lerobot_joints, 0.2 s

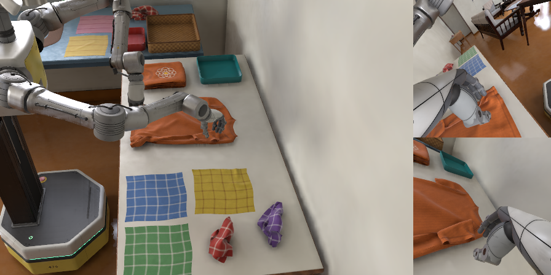R joints 77 48 -83 75 89 -38 4, 812 -193 97, 1 0 -100, 77 64 1, 36, tips 14 25 134, 25 77 136, 7 77 135, -11 77 131. L joints 98 41 -107 122 75 -22 17, 498 -60 111, 0 1 -100, 0 100 1, 36, tips 14 -25 134, 25 -77 135, 7 -77 136, -11 -77 132. Torso joints 674. Base. Camera 590 -1510 1288, 11 73 -68, 99 -14 2
{"right_j1.pos": 77.1, "right_j2.pos": 48.0, "right_j3.pos": -82.7, "right_j4.pos": 75.2, "right_j5.pos": 88.8, "right_j6.pos": -38.4, "right_j7.pos": 3.7, "right_grip.pos": 35, "right_thumb_x.pos": 14.4, "right_thumb_y.pos": 24.8, "right_thumb_z.pos": 133.9, "right_index_x.pos": 25.0, "right_index_y.pos": 77.1, "right_index_z.pos": 135.6, "right_middle_x.pos": 6.6, "right_middle_y.pos": 76.7, "right_middle_z.pos": 135.5, "right_ring_x.pos": -11.2, "right_ring_y.pos": 77.4, "right_ring_z.pos": 131.3, "left_j1.pos": 98.1, "left_j2.pos": 41.3, "left_j3.pos": -106.5, "left_j4.pos": 121.6, "left_j5.pos": 74.8, "left_j6.pos": -22.2, "left_j7.pos": 17.4, "left_grip.pos": 35, "left_thumb_x.pos": 14.3, "left_thumb_y.pos": -24.9, "left_thumb_z.pos": 134.2, "left_index_x.pos": 25.2, "left_index_y.pos": -76.7, "left_index_z.pos": 135.3, "left_middle_x.pos": 6.7, "left_middle_y.pos": -77.3, "left_middle_z.pos": 135.5, "left_ring_x.pos": -11.2, "left_ring_y.pos": -77.4, "left_ring_z.pos": 131.6, "t1.pos": 674.4, "forward.pos": 0.0, "left.pos": 0.0, "turn_left.pos": 0.0}

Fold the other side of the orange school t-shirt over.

{"right_j1.pos": 77.1, "right_j2.pos": 47.8, "right_j3.pos": -82.6, "right_j4.pos": 74.9, "right_j5.pos": 88.9, "right_j6.pos": -38.5, "right_j7.pos": 3.5, "right_grip.pos": 35, "right_thumb_x.pos": 14.6, "right_thumb_y.pos": 24.9, "right_thumb_z.pos": 134.7, "right_index_x.pos": 25.0, "right_index_y.pos": 77.1, "right_index_z.pos": 135.5, "right_middle_x.pos": 6.6, "right_middle_y.pos": 76.6, "right_middle_z.pos": 135.5, "right_ring_x.pos": -11.2, "right_ring_y.pos": 77.5, "right_ring_z.pos": 131.3, "left_j1.pos": 97.9, "left_j2.pos": 41.1, "left_j3.pos": -106.4, "left_j4.pos": 121.6, "left_j5.pos": 74.5, "left_j6.pos": -22.2, "left_j7.pos": 17.6, "left_grip.pos": 34, "left_thumb_x.pos": 14.0, "left_thumb_y.pos": -25.0, "left_thumb_z.pos": 134.1, "left_index_x.pos": 25.1, "left_index_y.pos": -76.8, "left_index_z.pos": 135.3, "left_middle_x.pos": 6.8, "left_middle_y.pos": -77.4, "left_middle_z.pos": 135.5, "left_ring_x.pos": -11.1, "left_ring_y.pos": -77.6, "left_ring_z.pos": 131.7, "t1.pos": 674.4, "forward.pos": -0.1, "left.pos": -0.1, "turn_left.pos": 0.0}
